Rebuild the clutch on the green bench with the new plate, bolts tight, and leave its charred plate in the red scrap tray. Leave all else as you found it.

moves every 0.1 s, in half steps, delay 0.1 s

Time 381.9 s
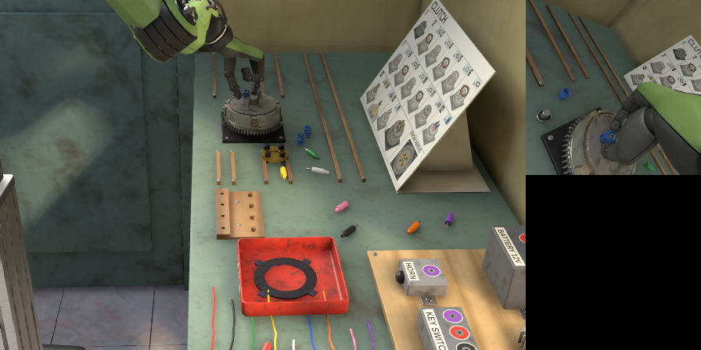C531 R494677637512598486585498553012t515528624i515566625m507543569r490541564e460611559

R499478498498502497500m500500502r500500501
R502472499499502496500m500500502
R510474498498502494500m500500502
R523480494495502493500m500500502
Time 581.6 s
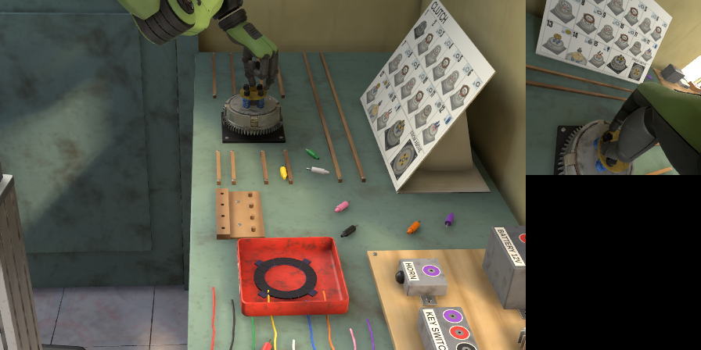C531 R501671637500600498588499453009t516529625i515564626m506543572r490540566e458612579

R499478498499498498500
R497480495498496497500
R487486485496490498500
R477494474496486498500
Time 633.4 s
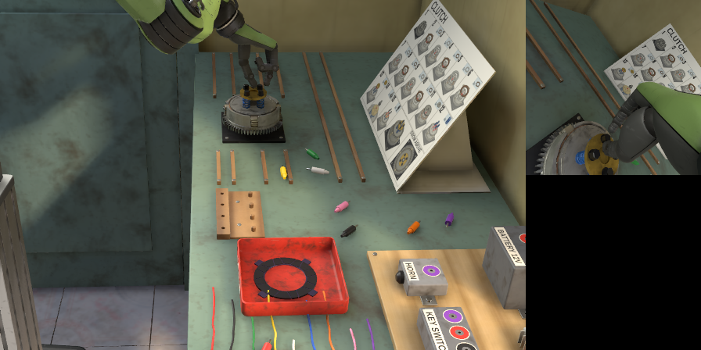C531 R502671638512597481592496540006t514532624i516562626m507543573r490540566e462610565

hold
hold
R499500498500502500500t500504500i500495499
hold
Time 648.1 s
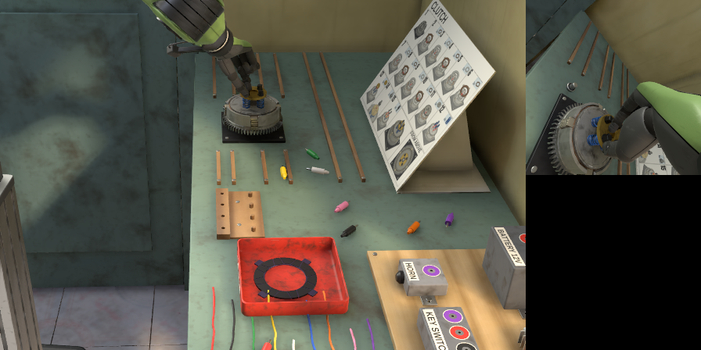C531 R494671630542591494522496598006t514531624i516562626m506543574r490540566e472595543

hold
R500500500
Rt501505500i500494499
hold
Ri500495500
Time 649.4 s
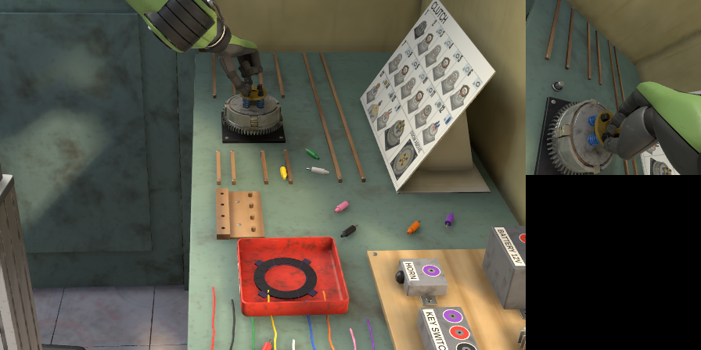C531 R494671630532593484554496584000t514536624i519556625m506543569r490540561e469601546

R501504502508556512500i500482492m500500497
R501504502508554509500t507517494i499483492m500500497r500501497
R500504500508550509500t508516495i498484493m500500497
R502504499506538505500t510513496i498486494m500501498
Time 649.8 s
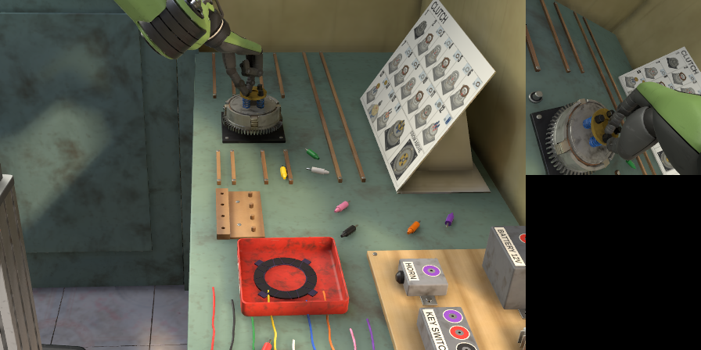C531 R494671630518596481582496557000t510538623i519555625m506544565r490541558e465607552

Rt512514495i502486494m500501498r499501499
Rt513514496i502487495
R501502497t513513496i501488495m500501499r500501499
R502502499500500500500t513512496r500501499
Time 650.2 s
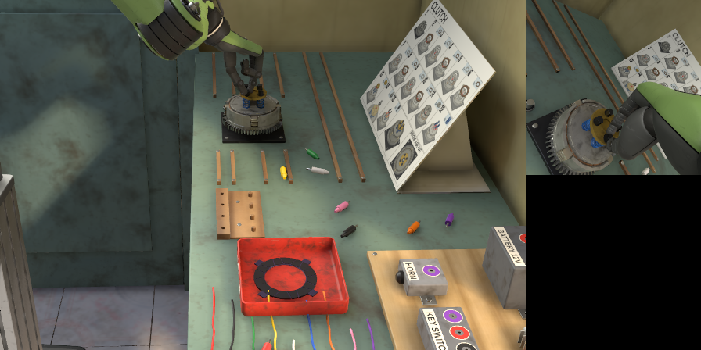C531 R494671630514597480589497546000t510538623i517556625m506545563r490542556e463608555

Rt506506499i500493498
Rt499500500i501500500m500499500r500499501
R499498498t499499500i501501500r500499501
R501490497502502499500t500498500i501502500
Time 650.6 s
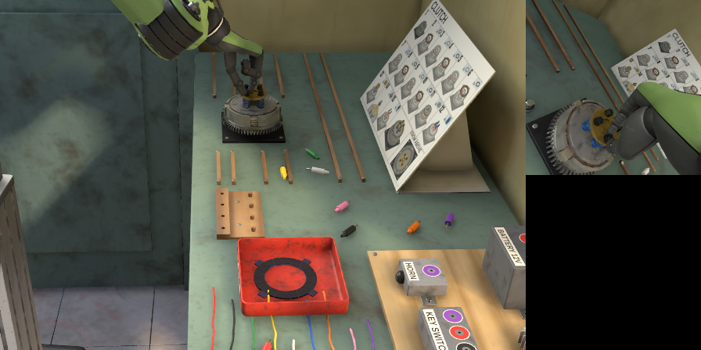C531 R494671630514597480589497546000t509536624i517557625m507545563r490542556e463608555

R503484498501504497500t501497500i500502500
R507482500501508497500
R512486504499508498500t502498500i499502500m500499504r500499503
R519492504496508498500t504498501i499502500m500499506r500499505
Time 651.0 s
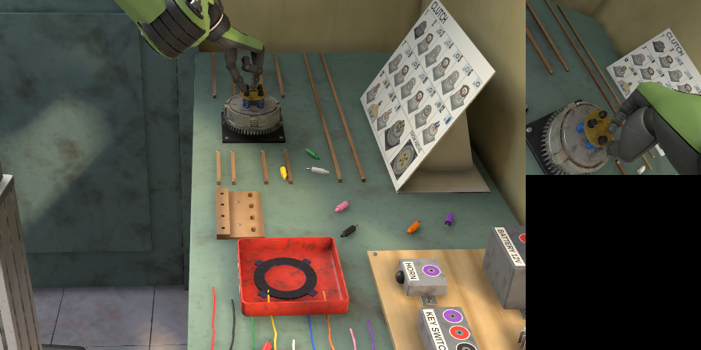C531 R496668630514597480591495542003t510533623i517560625m507544564r490541557e464608556

R524498503496508498500i499502500r500499506
R526500502496510498500t503499501i499501500r500499506
R523502501497510499500m500500502
R517508500497508499500m500500502r500500503
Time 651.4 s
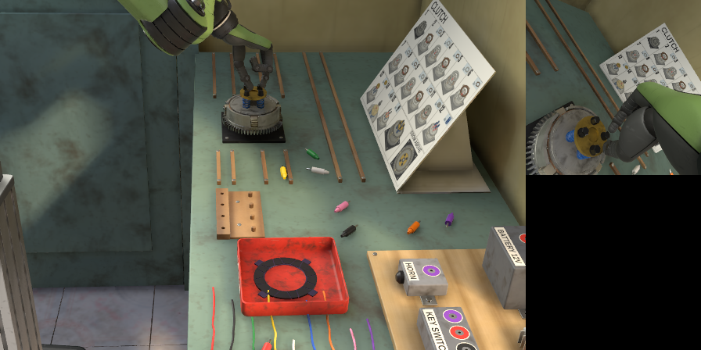C531 R500668630514596477593495537005t514532625i516562625m507543569r490540564e464608559

R510514500498506501500t501500500m500500502
R506516501501506502500m500500502
R503512501501504502500m500500502
Rm500500502
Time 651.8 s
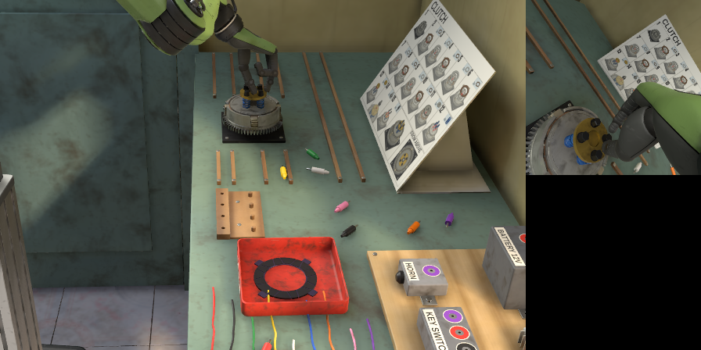C531 R502671631512596476595496532005t515532625i516562625m507543571r490540566e463609561

R499502498m500500502
Rm500500502
Rm500501502
Rt500505500i500495500
hold
Rt501501500i500498500
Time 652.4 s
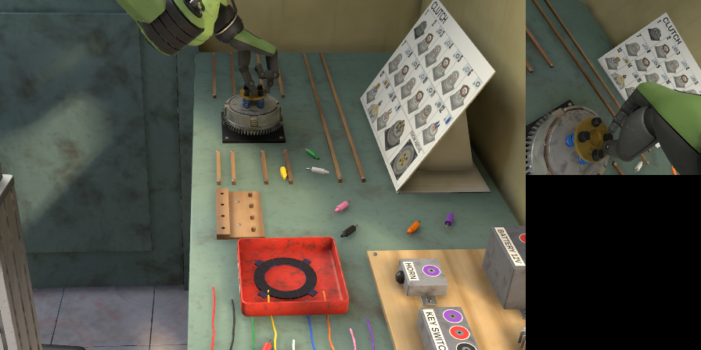C531 R502671631512596476595497532004t514533624i516561626m507544574r490540566e463609562

Rt501508497i501493497m500500499r500500499
R503502498503508501500t502514495i502486495m500500497r500500497
R503502498506518501500t503519493i503482493
R503500498508532502500t503523490i504478490m500500497r500500497
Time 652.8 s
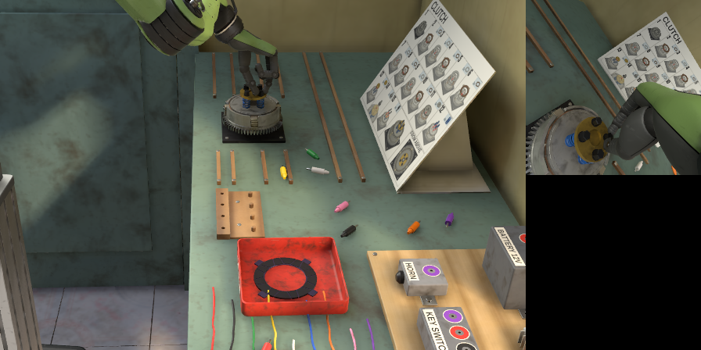C531 R502671630511596476595497530000t514536624i516557625m507544573r490540565e463609562

R503502498510546500500t504524490m500500497r500500497
R502502496514554500500t503520492i503482492m500500497
R502502496516558499500t504516494i502485494m500500497r500500497
R501502494517558496500t505517494i502484494m500500497r500501497
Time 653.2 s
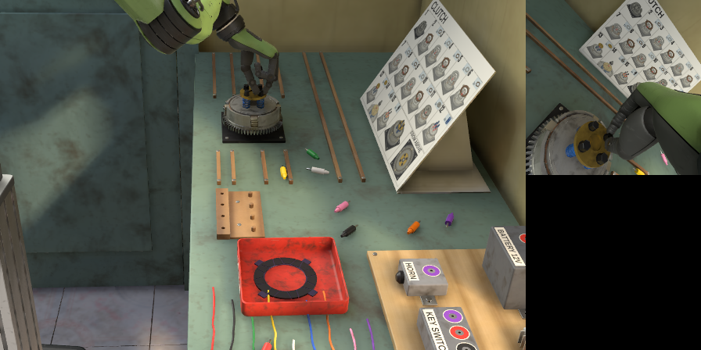C531 R502672631504598483600496496000t512537623i516556625m507544569r490540561e461611568

R500500493517558493500t507519493i503484493m500500497
R498500494519556492500t508519493i502483492m500500497r500501498
R498502494516552491500t508518494i502484493m500500497r500501498
R498502497512538492500i502484493m500500497
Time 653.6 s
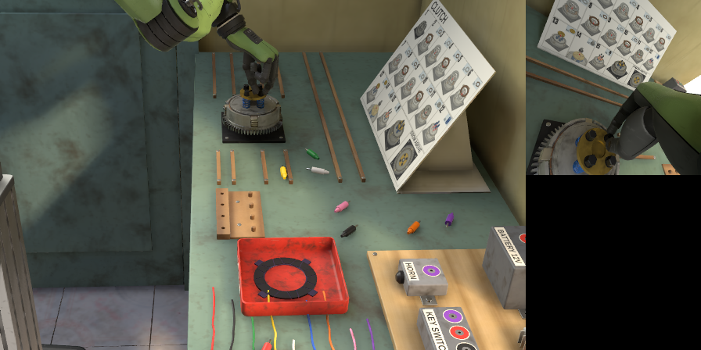C531 R502672630503600493592494461000t511537623i517556625m507544566r490541558e460612572

R498500497507520495500t508521492i502482492m500501498r500501499
R498502497502506499500t509521492r500501499
hold
Ri503482493
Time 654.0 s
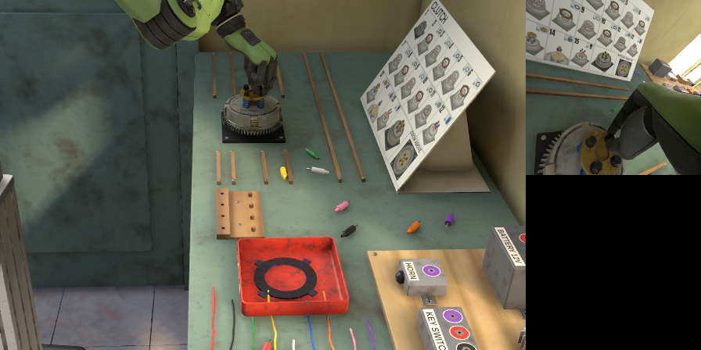C531 R502672630506600498583494445000t512537624i516556624m507545563r490543556e459612574

R499500498t504511497i501491497
Rt499500500i500499500
R499496498498494501500t500498500i500501500
R499490498494486502500t500497500i500502500
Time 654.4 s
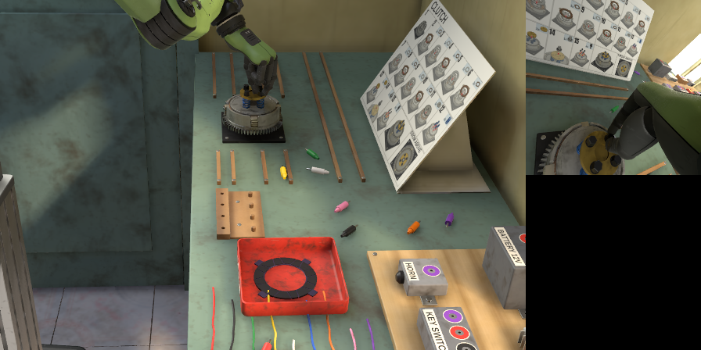C531 R502672630506600498583494445000t511536624i516557625m507545563r490543556e459612575

R497484502492476503500
R493482507491468504500
R486486515492460506500t502498500i500501500m500500503r500498504
R480492521495458506500i499502500m500499507r500499505
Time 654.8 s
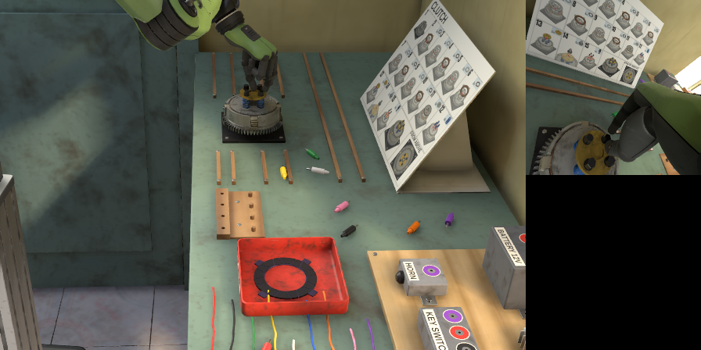C531 R501669631504600493592494462003t511534624i516559625m507545563r490543556e460611571

R475498524499458506500t503498500m500499504r500500506
R473498524501458504500i500502500m499499506r500499506
R475502520501458502500i500501500m499500505
R480508516501458502500m499500505r500499503
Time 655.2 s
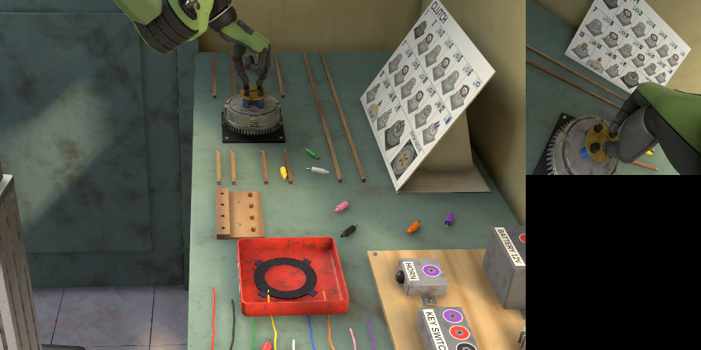C531 R497668635503600492599496487006t514532624i516561625m507544569r490542562e460612568

R488516511498462501500m500500502
R495520506496470501500m500500502r500500501
R498516504496482501500m500500501
R498508501498492501500t500500501
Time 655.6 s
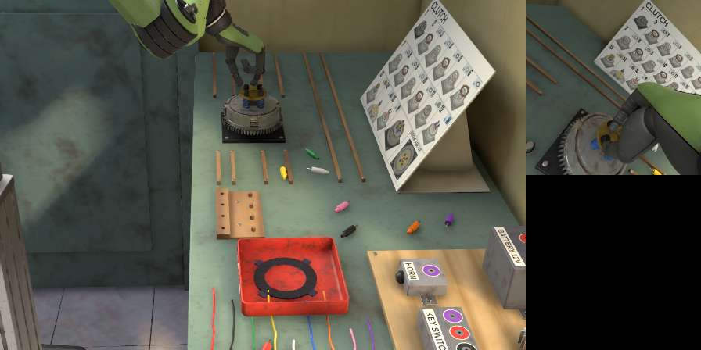C531 R494671637504600491599498516006t515532624i516562625m506543574r490541566e460612563

hold
R500500500
hold
Rt500506500i500497501
hold
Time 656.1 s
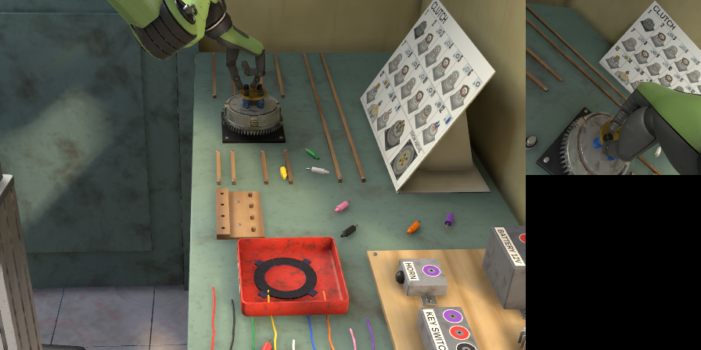C531 R494672637504600491598498518006t515532625i516562625m506544574r490540566e460612563

Ri500495500
Rt501504498i501496498
R500500500503508501500t500503499i500497499
R502500499504518502500
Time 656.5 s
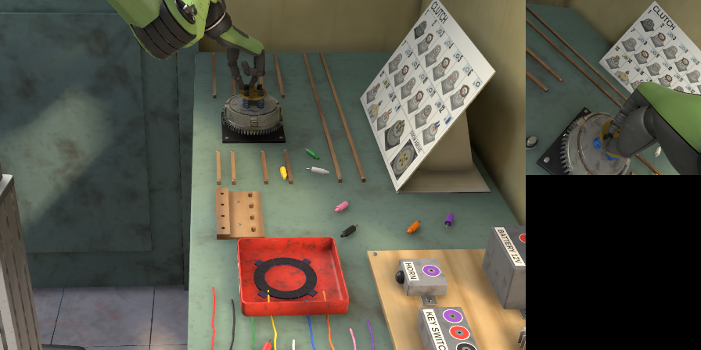C531 R494671637504600491598498518001t515535625i516558626m506544574r490540566e460612563

R502500499507532503500t501506498i501496499
R501500497509548503500t502513496i502489496m500500497r500500498
R501502497509558503500t503519493i503484494r500500497
R499502498508562502500t503518494i502485494m500500497
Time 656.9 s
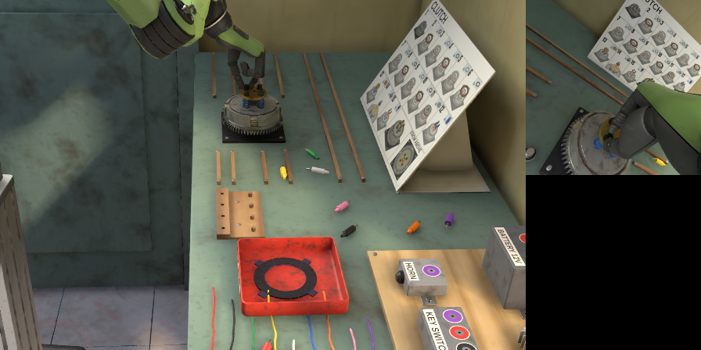C531 R494672637501600496600499496000t514535624i516557625m506544574r490541565e459613567

R499500498506562501500m500500497r500500497
R499500498504562499500i502486495m500500497r500500497
R499500498502558499500t505516495i502487495m500500497
R496500498501552497500t506515495i502488495m500500497r500501497
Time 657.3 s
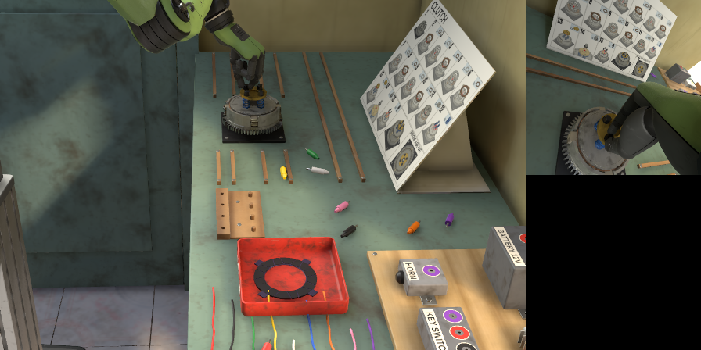C531 R494672637499600501589501454000t512536624i516556625m506544570r490541561e456614576

R497502499501540497500t507514496i502489496m500500497
Rt507513496i502489496m500500497r500501497
R499500498m500500497
R499500498i501489496m500500497r500501498
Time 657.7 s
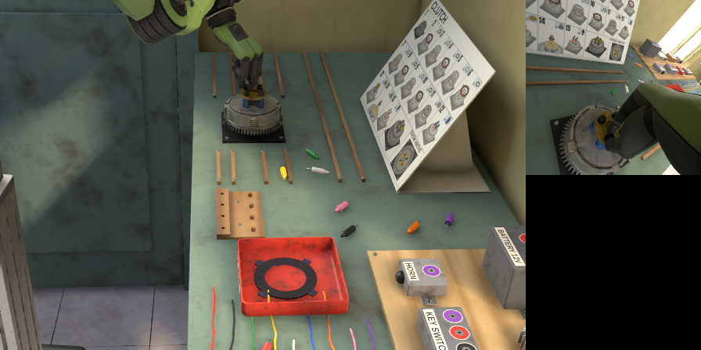C531 R494672637501600502572500431000t512537624i517557625m506544566r490542558e454614583

Rm500501498
Rt503506498i500495498m500501500
Rt499500500i500499500m500500502r500499501
R500496500500490500500t500499500i500501500
R500488500498474501500t500497500i500503500
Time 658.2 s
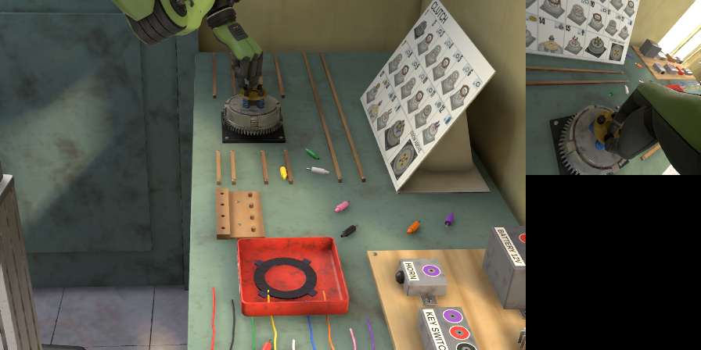C531 R494672637501600502572500431001t512536624i517558625m506545564r490542556e454614583

R503482501497450502500t501497500i500503500
R507482503494428502500
R514486503490414500500t502498500i499501500m500499503r500499504
R518492505483408497500t502499500i499501500m500499505r500499506
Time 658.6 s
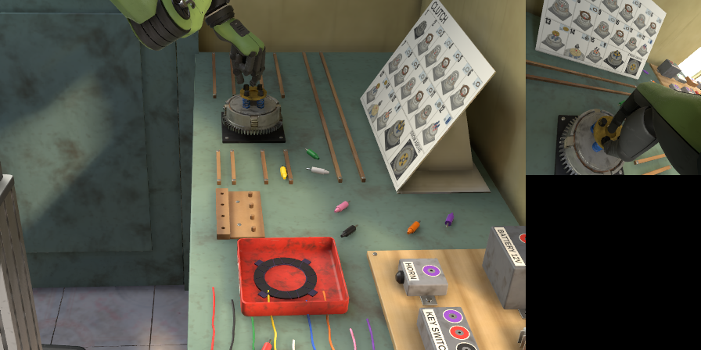C531 R495668637500600498594499465005t512532624i517561625m506544565r490541557e458613572

R522498507477408494500i499501500m500501504r500499506
R520502508471410493500t501500500m500501504r500500505
R517504507470410489500t501500500i499500500m500500502
R511510505471410486500m500500502
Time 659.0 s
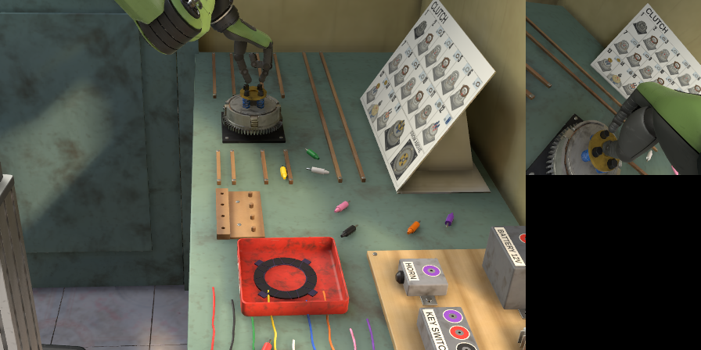C531 R499668638508599485597496522006t514532624i516562626m506544570r490540564e462610565

R504516502476420487500m500500502
R498518501483436490500
R496516501490458492500m500500502
hold
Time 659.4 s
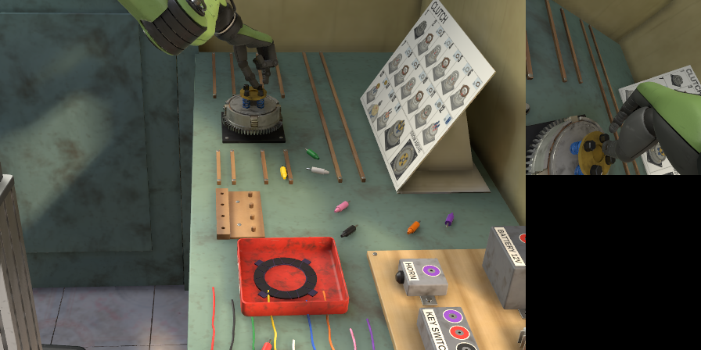C531 R501671638529593479567497574006t515532624i515562626m506544573r490540566e464608558

hold
R500500500500500500500
R500500500
hold
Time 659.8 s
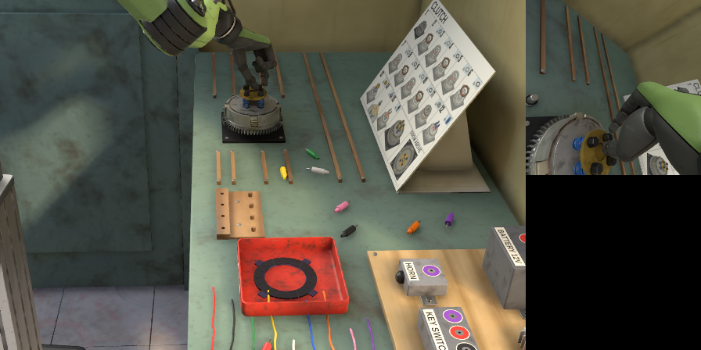C531 R501671638531593479563497578006t515532624i515562626m506544574r490540566e464608557

Rt500505500i500495500
hold
Rt500505500
Rt501506498i501494498m500499500
R500500500501508502500t501512495i502488495m500500497r500500497
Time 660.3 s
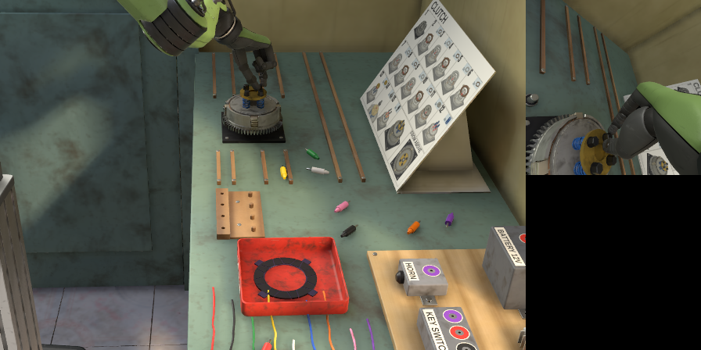C531 R501671638531593479563497577001t515535625i516558626m506544574r490540566e464608557

R503500501503518505500t502513495i503487495
R503500501507530507500t502514495i503486494m500500497r500500497
R503500501511544509500t503520492i503481491m500500497r500500497
R503500501514552510500t504522491i503479490m500500497
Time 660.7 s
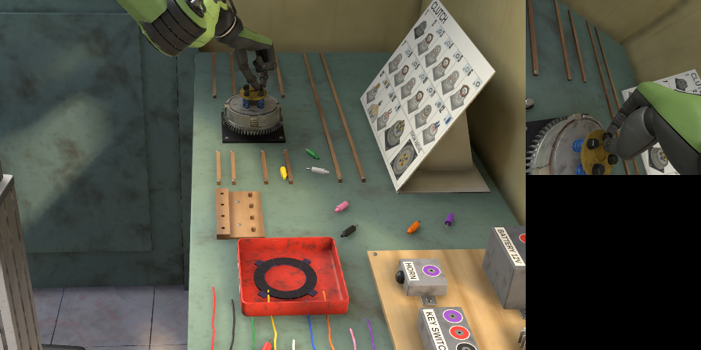C531 R501672638524595478575497567000t514536624i517556625m506544571r490541562e463609561

R502500499516556509500t504524490i503478490m500500497r500500497
R503498498516556509500t506525489i504478489m500500497r500501497
R502498496515556507500t507524490i504478490m500500497
R502500496513554505500m500500497r500501498
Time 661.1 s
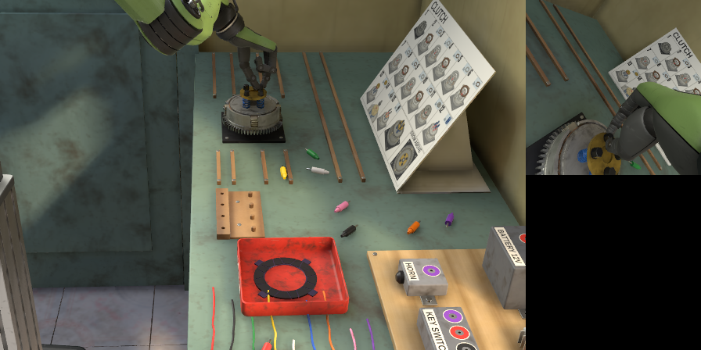C531 R501672638511598482593497537000t512537623i518556625m507544567r490541559e462610565

R502500496512550504500t509522491i503479490m500500497r500501498
R501500497508536502500t509521491i504480491
R499500496506518501500t509520492i503482492m500501498r500501499
Rt510519493i503483493r500501499
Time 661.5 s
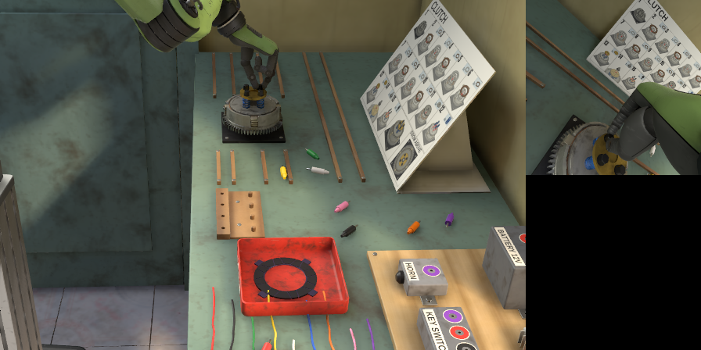C531 R502672638503599488600498503000t511537623i516556625m507544564r490542556e460611570

R499500498
hold
Rt504510497i501491497
Rt499500500i500499500
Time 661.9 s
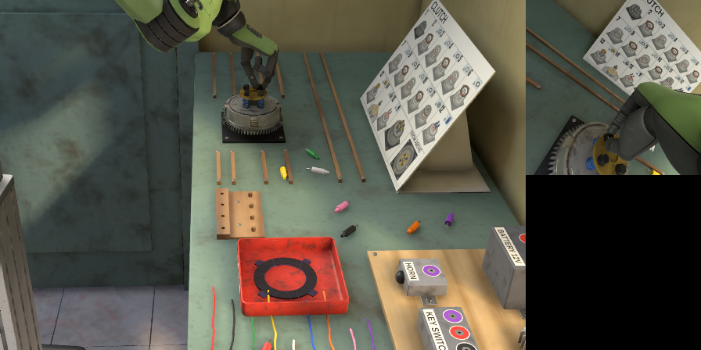C531 R502672638503599489600498501000t512536623i516556625m507545563r490543556e460611571

R499496498497494499500t500498500i500501500
R499488498494484499500t500497500i500502500
R496484498492470496500i500502499
R491482494488458494500
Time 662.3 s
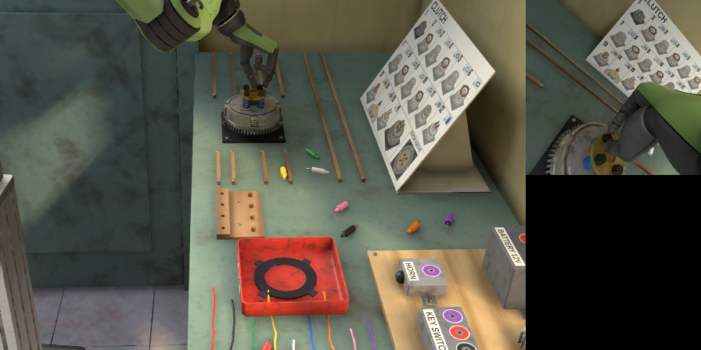C531 R502670638504599487600497509003t511534623i516558625m507545563r490543556e461611570

R484486487485450493500t502499500m500499504r500498504
R477492482485448493500i499502501r500499505
R472498478487448495500t503499501m500499508r500499505
R473500475488446494500t502499501m500500505r500499506
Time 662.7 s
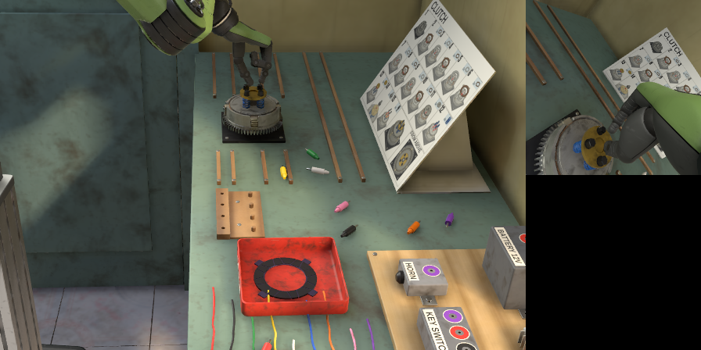C531 R498668634515597480590495543005t513533624i515561625m507544566r490542560e464609561

R475504478490446492500m500501504
R480512482491448494500i500501500m499500502r500499504
R485518489492454496500m499500502
R492520496495464496500m500500502
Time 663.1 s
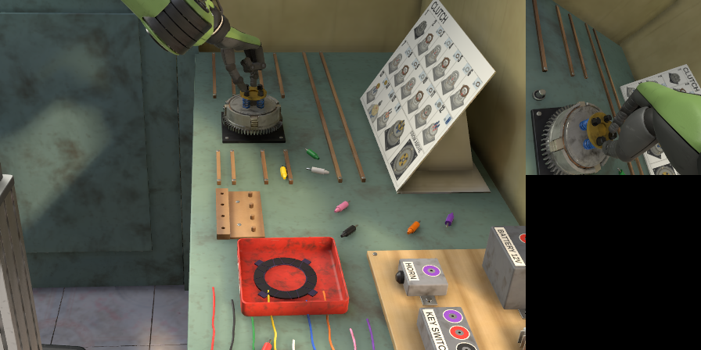C531 R494669630528594482565496576006t515532624i515562625m506544572r490540565e467603548

R497516499496476498500m500500502
hold
hold
hold
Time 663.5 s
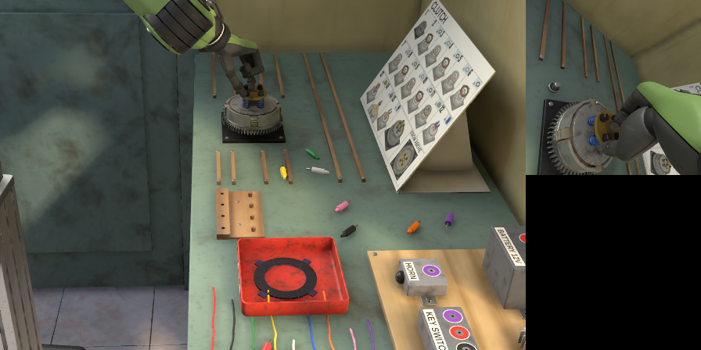C531 R494671630531594483556496583006t515532624i515563626m506544574r490540566e468602547

hold
Rt500505500i500495500
hold
Rt500505500i500495500
R498500501501502502500t501507498i501493498
R500500500502512503500t502513495i502488495m500500497r500500497
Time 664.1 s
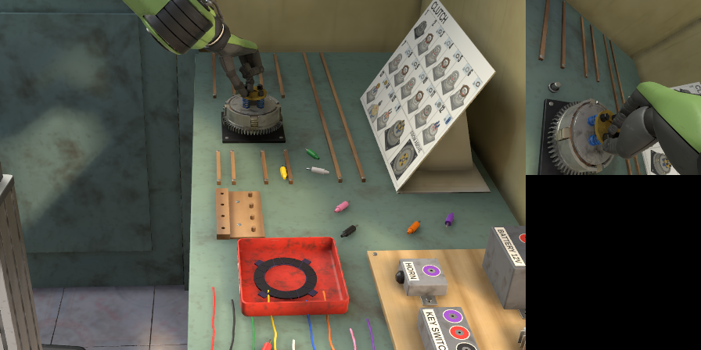C531 R494671630531594483556496583001t515535625i516558626m506544574r490540566e468602547

R501500502503522505500t502513495i502488495
R501500502505536507500t502513496i502488496m500500497r500500497
R503500501508550509500t503517494i503484494m500500497r500500497
R503500501508556509500t504521492i504481492m500500497
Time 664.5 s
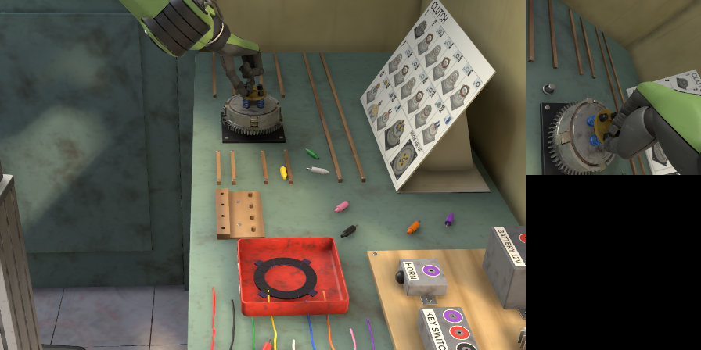C531 R494672630525595481568496573000t514536624i516557625m506544571r490540563e466605549

R504500499510556508500t505519493i503482492m500500497r500500497
R503500501512556506500t505518494i500484493m500500497r500501497
R503500501513556505500t506517494m500500497
R502500496512552504500t508517494i501486494m500500497r500501498
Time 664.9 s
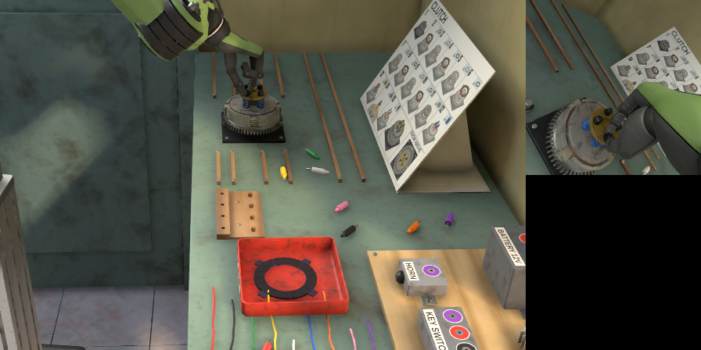C531 R494672630510598482593497536000t511537624i517556625m506544567r490541559e462610557

R501500494511544502500t509516494i501487495m500500497r500501498
R501500494506526501500t510515495i501488496
Ri501488496m500501498r500501499
Rt510515495i502489496r500501499
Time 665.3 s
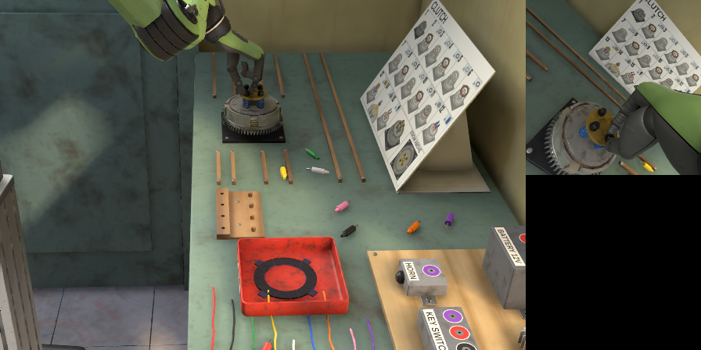C531 R494672630505599487599497511000t511536624i516556625m506544564r490542556e461611560

Rt510514496
Rt507510497i501492497
R499500498t502504499i500497499
R499498498497498499500t499500500i499501500r500499501
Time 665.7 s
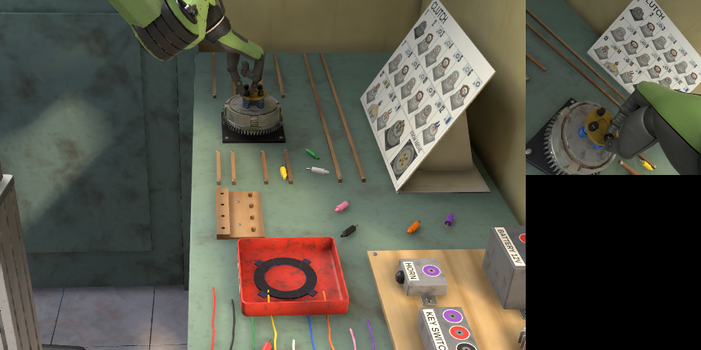C531 R494672630505599487599497511000t512536624i517556625m506545563r490543556e461611560

R499492498494486499500t499498500i499502500
R498486501491468497500t500497500i499503500
R502482506487448495500t500497500
R505484514484434491500t501497500i500502500m500500502r500500502
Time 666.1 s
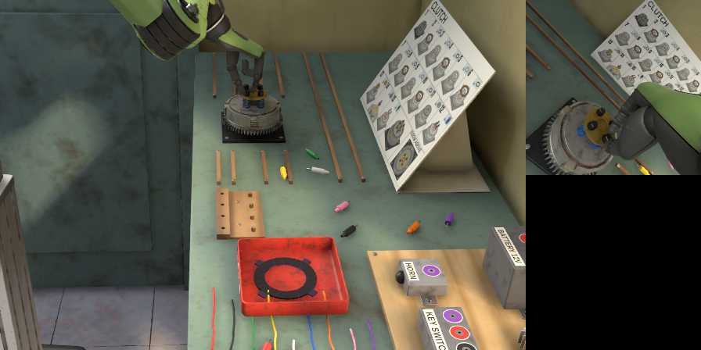C531 R494670630507598484598496521003t511534624i516559625m506545563r490542557e462610559

R509490520482426488500t502499500i499502500m500498507r500499505
R515498526481424486500t503499500i500502500m500499505r500498506
R517500527481424484500m500499507r500499505
R515502526485426481500t502500500m500500505r500499504
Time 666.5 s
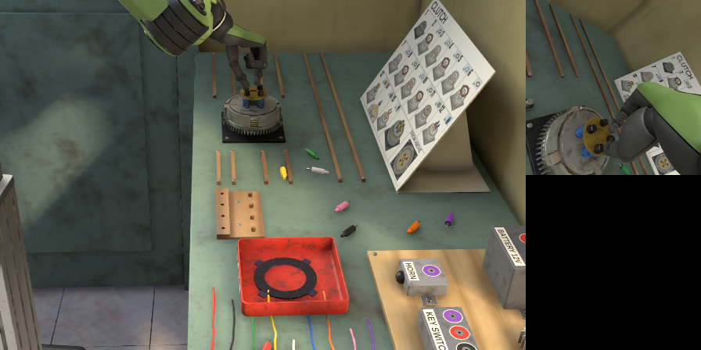C531 R498668634527594479571495571006t513532624i516562625m506544568r490541562e467605554

R510508518486426480500m500500505r500500503
R507514510489428481500
R502518503494440485500
R499518498498456490500m500500501
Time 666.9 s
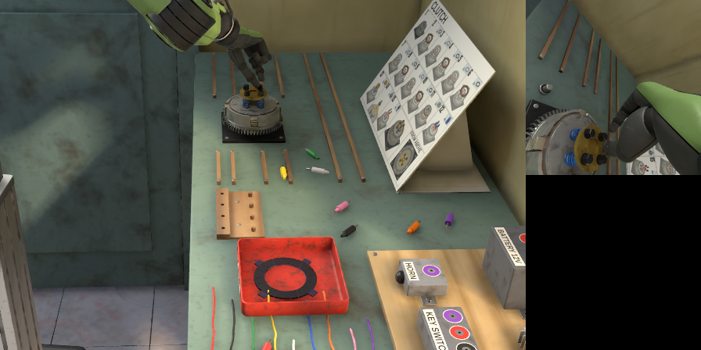C531 R500669638546588488531496595006t515532624i516562625m506544573r490540565e469602550

R499510498499476496500
R499504498
R498500501500498500500
hold
